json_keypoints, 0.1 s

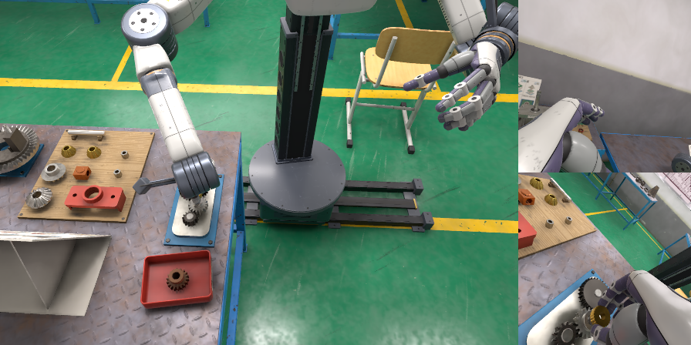R 493 -412 851, -1 0 -100, -100 -9 1, 24, tips 15 27 124, 20 67 126, 3 65 126, -12 60 121, -28 61 109. L 603 -6 1184, 9 -89 -44, -93 8 -36, 96, tips 15 12 123, 21 -106 124, 4 -106 125, -13 -107 122, -28 -104 102. Base. Camera 1004 -337 1547, -62 10 -78, 15 99 0
{"right": {"points": [493.3, -412.0, 971.2, 514.3, -410.4, 851.1, 470.9, -414.1, 851.4], "thumb": [14.8, 27.5, 124.3], "index": [20.4, 67.1, 125.7], "middle": [3.2, 65.0, 125.5], "ring": [-12.4, 59.9, 121.4], "little": [-27.8, 61.2, 108.9]}, "left": {"points": [591.2, 101.5, 1236.7, 548.6, -0.9, 1162.7, 656.5, -10.2, 1204.4], "thumb": [15.0, 12.0, 123.1], "index": [21.1, -105.6, 124.2], "middle": [4.0, -106.2, 125.3], "ring": [-12.6, -106.9, 121.5], "little": [-28.1, -104.4, 102.2]}, "base": [0.0, 0.0, 0.000]}

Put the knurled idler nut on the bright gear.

{"right": {"points": [492.2, -411.8, 969.2, 506.0, -410.9, 849.2, 477.2, -413.3, 849.3], "thumb": [16.8, 53.5, 115.3], "index": [20.4, 48.1, 119.7], "middle": [4.1, 56.9, 122.5], "ring": [-12.5, 60.2, 121.4]}, "left": {"points": [591.2, 101.9, 1236.7, 548.6, -0.5, 1162.8, 656.4, -9.7, 1204.5]}, "base": [0.0, 0.2, 0.000]}
